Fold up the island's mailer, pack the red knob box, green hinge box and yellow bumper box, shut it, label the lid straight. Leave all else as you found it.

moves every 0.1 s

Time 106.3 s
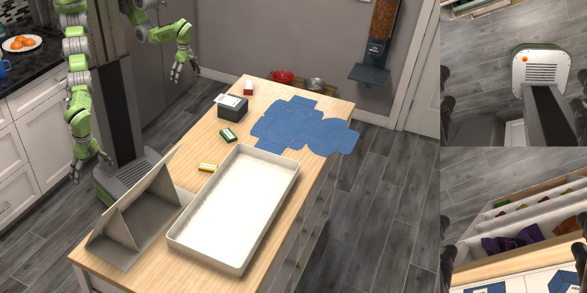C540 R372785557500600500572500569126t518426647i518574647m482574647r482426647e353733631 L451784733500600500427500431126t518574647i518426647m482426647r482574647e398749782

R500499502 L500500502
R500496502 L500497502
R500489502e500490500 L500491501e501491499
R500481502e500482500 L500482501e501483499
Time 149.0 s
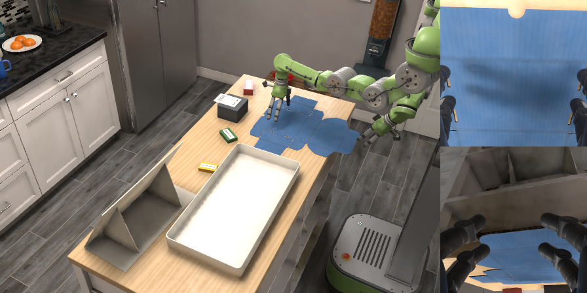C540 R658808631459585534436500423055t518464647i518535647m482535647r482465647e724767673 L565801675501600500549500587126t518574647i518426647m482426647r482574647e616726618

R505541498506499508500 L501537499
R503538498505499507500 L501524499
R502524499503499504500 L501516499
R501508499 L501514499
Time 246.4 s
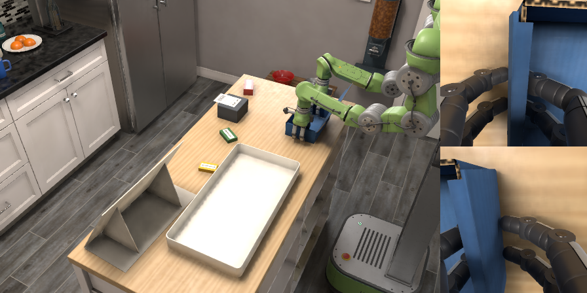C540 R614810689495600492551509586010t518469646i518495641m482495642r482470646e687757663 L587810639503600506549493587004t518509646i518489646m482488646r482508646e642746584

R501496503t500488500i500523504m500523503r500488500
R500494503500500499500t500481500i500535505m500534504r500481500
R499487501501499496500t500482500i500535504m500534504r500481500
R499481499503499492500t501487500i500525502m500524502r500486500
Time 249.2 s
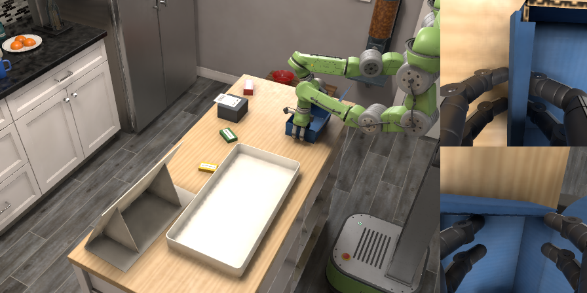C540 R611796677545589490584455469060t518463647i518539647m482539646r482461646e658732666 L587810639503600507549493587004t518509646i518489646m482489646r482508646e643746584

R503506504t501500500
R504506504501501500500
R503505503t501499500
R503504503t501498500
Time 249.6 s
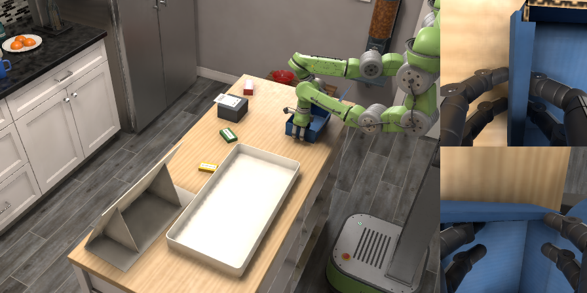C540 R611797678544589491583456466059t518464646i518539647m482539646r482461646e658734666 L587810639503600507549493587004t518509646i518489646m482489646r482509646e643746584

R503506503500501499500t501497500
R503508502t501496501
R503509502t501495501
R504510502
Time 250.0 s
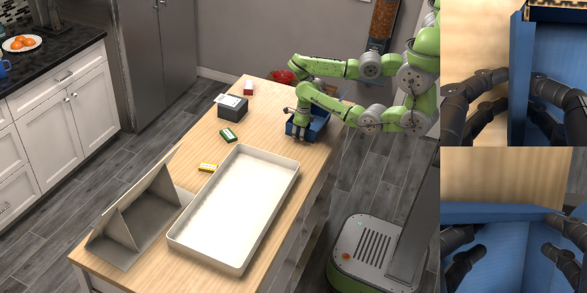C540 R611798678545589491583455466061t519464646i518540646m482539646r482461646e657735666 L587810639503600507549493587004t518509646i518489646m482489646r482509646e642746584

R504512502t501494501i500498500
R505513502t501494501
R505514502t501494500i500495501
R506515502t501494500i500493502
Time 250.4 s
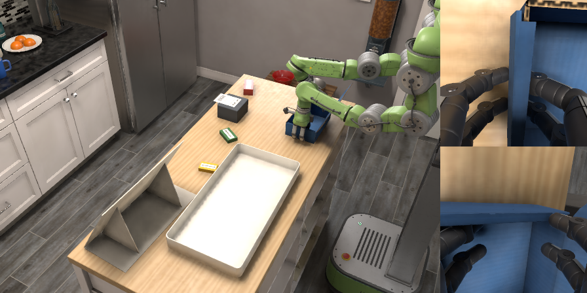C540 R610799678545589491582455466066t519463647i518544645m482539646r482461646e656735666 L587810639503600507549493587004t518509646i518489646m482489646r482509646e642746584

R507515501
Ri500490503
Rt500493500i500489503
Rt500492500i500488503
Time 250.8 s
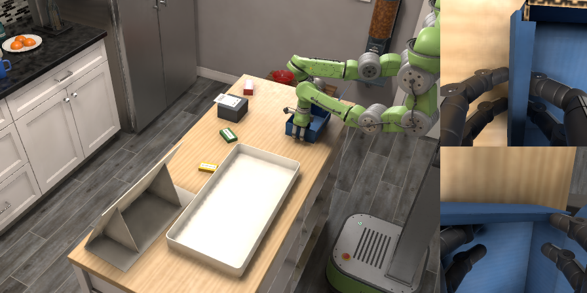C540 R610800678545589492582455465066t519463647i518544645m482539646r482461646e656736666 L587810639503600507549493587004t518509646i518489646m482489646r482509646e642746584

Ri500487503
Ri500486503
R507513501t501492500i500486503 Lt500490496i500515494m500515493r500487495
R506501500i500485503 L501503499t500497498i500505498m500505498r500495498
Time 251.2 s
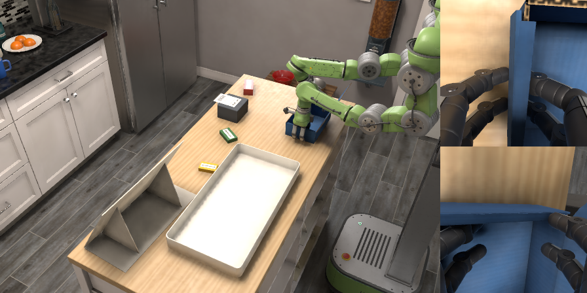C540 R610799678546589492582455465066t518461647i518543646m482539646r482461646e656735666 L587810639503600507549493587004t518509646i518489646m482489646r482509646e642746584

R504488498i500485503 L500503500t500501500i500499500m500499500r500501500
R501478498i500487501 L500502500t500501500i500499500m500499500r500501500
R499471499500499503500t500495500i500502500m500505500r500495500 Lt500502500i500498500m500498500r500502500
R499476502498496507500t500490499i500517498m500511500r500490500e509482500 L501500499t500503500i500498500m500498500r500503500e500501500
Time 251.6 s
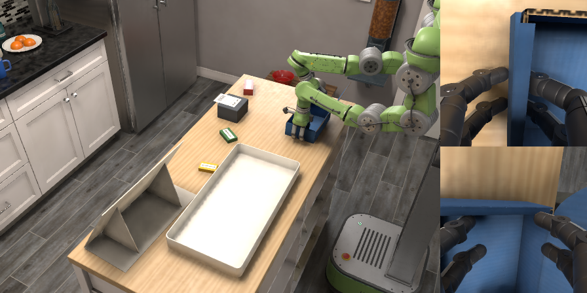C540 R610792678545589491583455466061t519453647i518530648m482539646r482460646e657728665 L586810639504600506549493587007t518510646i518487647m482486646r482510646e642746584

R498482508496492512500t500490499i500525498m500516500r500485500 L501497499t500507501i500494500m500494500r500507501e499500501
R497487513495490514500t500489500i500525498m500518500r500483500 L500484500t500514501i500489500m500489500r500515501
R497490515495490514500t499488501i500523499m500518500r500482500e517504505 L500469500t500517500i500485500m500484500r500518500e498496502
R497491515495490515500t499489501i500517500m500515500r500484500 L498457499502500501500t500518500i500483500m500482500r500518500
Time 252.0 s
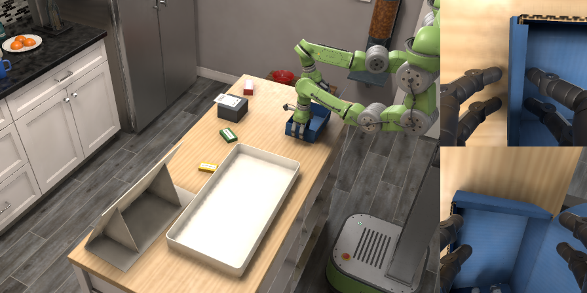C540 R608786682529595490593470479104t519439647i518558647m482560647r482441647e665728667 L586803639503600506549493587030t518524647i518478647m482477646r482523647e642745584

R498490516496489515500t500492500 L495452497504500502500t500517500i500482500m500481500r500518500
R502486521499488516500 L491450495505500502500t500517500i500481500m500481500r500518500
R506482527502487516500i500501500 L489450493506497503500t500517500i500481500m500481500r500519500
R511478535505485517500e528502502 L487454492507485505500t500517500i500482500m500482500r500518500
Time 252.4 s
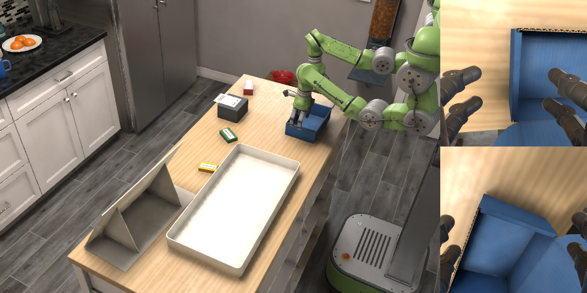C540 R608780691508599491600492497122t519431647i518569647m482569647r482431647e674730668 L582783638500599514548488587074t518545647i518456647m482454647r482544647e642740583

R515474540508483518500e530505502 L485458492508473507500t500511500m500489500e500495497
R517473543511483518500 L484462492509467508500m500495500
R518473543512484518500 L484464491510466507500
R517472544513484517500 L484464491512466507500
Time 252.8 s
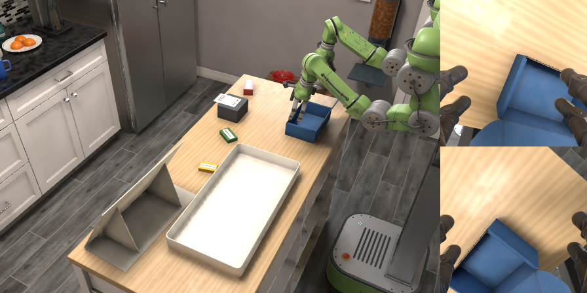C540 R613769709482598503596517522122t519431647i518569647m482569647r482431647e686733668 L575766635482596523509479597096t518556647i518444647m482444647r482556647e644740580

R517473544514483515500 L483465492513466505500
R516473544512483510500 L482465492512467501500
R516473544509484505500 L480463492511467495500
R514473544507484501500 L480463492511467492500
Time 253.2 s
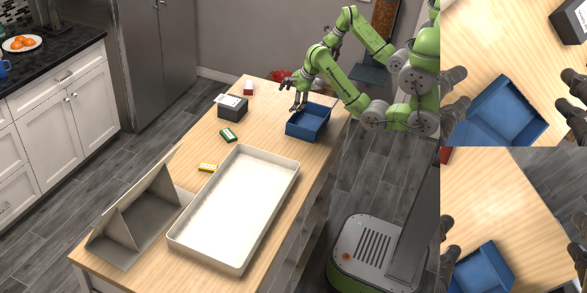C540 R620758728465593512584526548122t519431647i518569647m482569647r482431647e691732672 L567751631468591526463463585097t518556647i518444647m482444647r482556647e640739581

R514473544507484499500 L480463492511467491500
R515472544507484498500 L481462491511467491500
R516471544507484498500 L483463491511469491500
R516471543507484498500 L490476494507480494500
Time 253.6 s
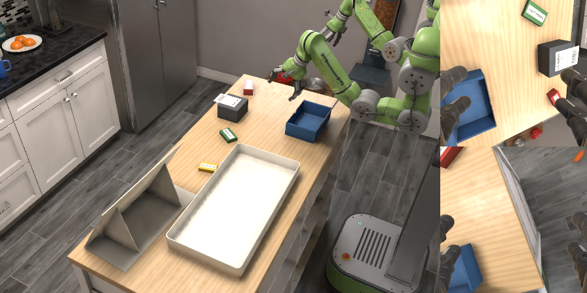C540 R625747747464592512571519568122t519431647i518569647m482569647r482431647e689723683 L559736628468591526425459552097t518556647i518444647m482444647r482556647e630729584

R515473540507485498500 L497491497503492498500
R510482525505491498500 L501499499
R505493509
R501499499501500500500
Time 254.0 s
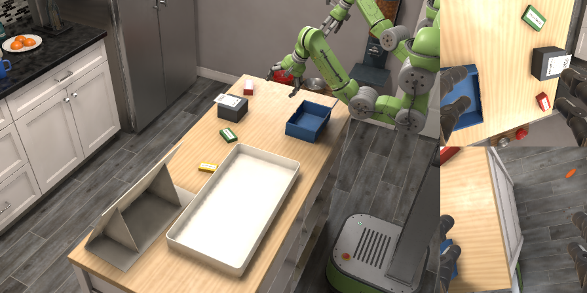C540 R629739759464593512561513579122t519431647i518569647m482569647r482431647e688716692 L558734628468591526421459545097t518556647i518444647m482444647r482556647e629728584

hold
hold
hold
R501499499
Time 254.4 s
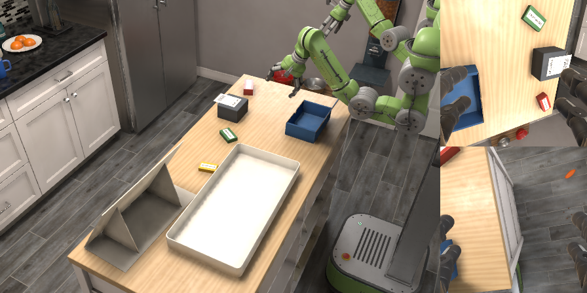C540 R629739758464592513561513578122t519431647i518569647m482569647r482431647e688716691 L558734628468591526421459546097t518556647i518444647m482444647r482556647e629728584

R502499498 L502499497
hold
hold
hold
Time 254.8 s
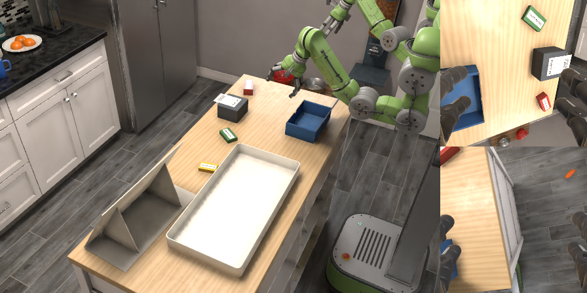C540 R629739758464592513561513578122t519431647i518569647m482569647r482431647e688716691 L558734627468591526421459546097t518556647i518444647m482444647r482556647e629728584

hold
hold
B499496502
B498490507
B496481512
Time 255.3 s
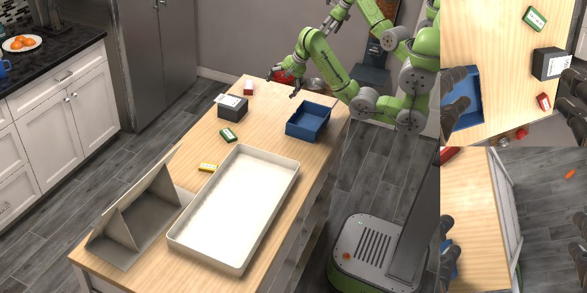C540 R628739758464592513560513579122t519431647i518569647m482569647r482431647e688716692 L558734627468591526420459545097t518556647i518444647m482444647r482556647e631728585

B494474516
B493467520
B492460525
B491454529
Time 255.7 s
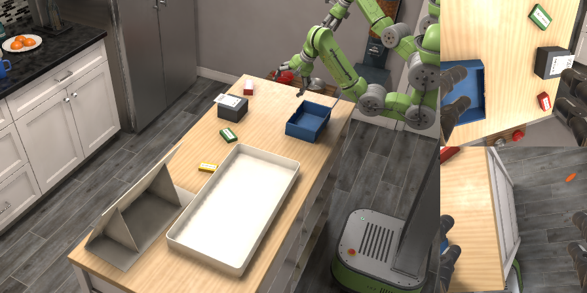C540 R629739764463592511556513582122t519431647i518569647m482569647r482431647e692716701 L566734629467591524418459540097t518556647i518444647m482444647r482556647e640728591

B490449532
B490444534
B489440536
B488438539
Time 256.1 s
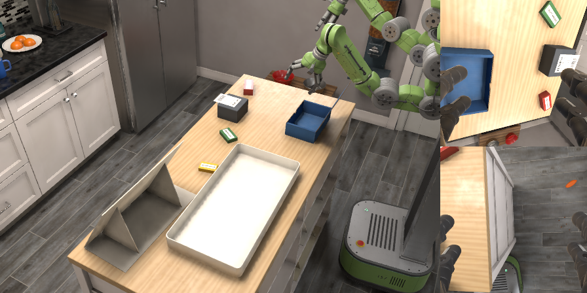C540 R628739774463592507547513587122t519431647i518569647m482569647r482431647e697716718 L579734633465591521414459532097t518556647i518444647m482444647r482556647e656728602

B488436540
B488435540
B488435540
B489438539
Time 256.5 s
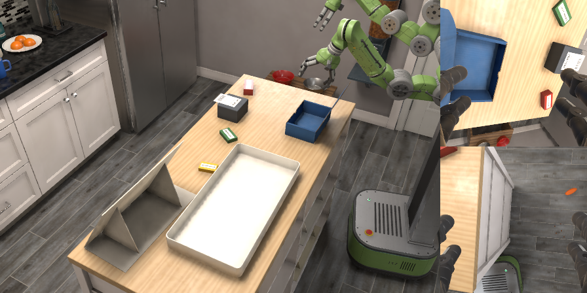C540 R626739785462592502537513592122t519431647i518569647m482569647r482431647e700716737 L593734640462591517411459522097t518556647i518444647m482444647r482556647e673728618

B489440538
B489443535
B490446533
B491452530
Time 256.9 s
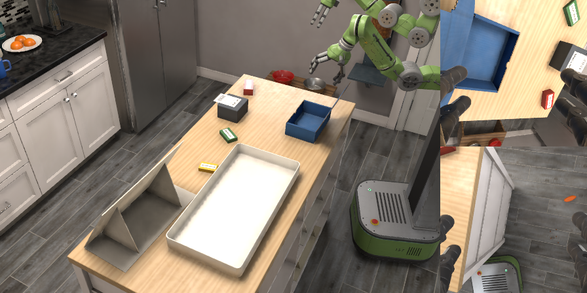C540 R622739795462592498527513595122t519431647i518569647m482569647r482431647e701716755 L605734647461591512410459513097t518556647i518444647m482444647r482556647e687728634

B492458527
B492464522
B494470518
B495478513
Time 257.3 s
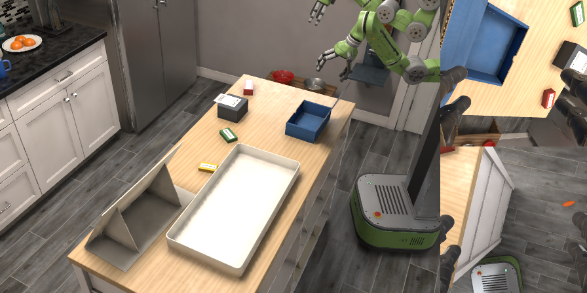C540 R620739802462592496521513597122t519431647i518569647m482569647r482431647e701716766 L612734653460591510409459507097t518556647i518444647m482444647r482556647e695728645

B497486509
hold
B500496505
B501493511
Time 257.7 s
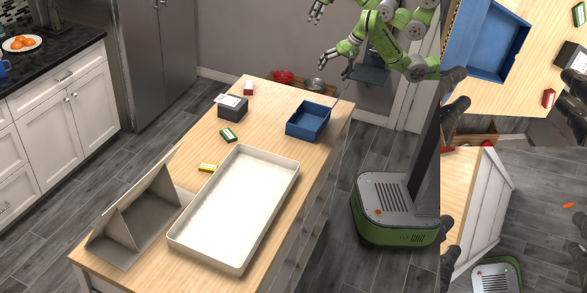C540 R618739803462592495519513597122t519431647i518569647m482569647r482431647e701716769 L614734654460591509409459505097t518556647i518444647m482444647r482556647e697728647

B501486520
B501480529
B501473537
B502467546
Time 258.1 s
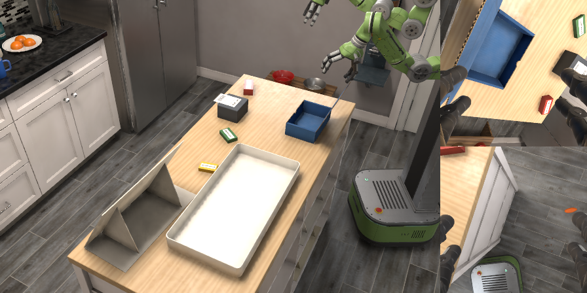C540 R610739798463592492511513599122t519431647i518569647m482569647r482431647e695716773 L618734650459591506409459498097t518556647i518444647m482444647r482556647e701728651

B502462553
B503458560
B504454566
B505451572
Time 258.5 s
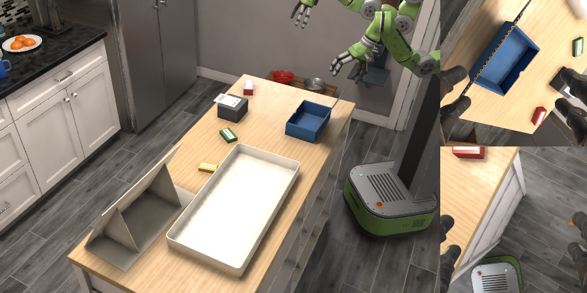C540 R594739790464592486494513599122t519431647i518569647m482569647r482431647e682716778 L627734645459591499410459482097t518556647i518444647m482444647r482556647e708728659

B505447577
B505444580
B505442583
B506441585
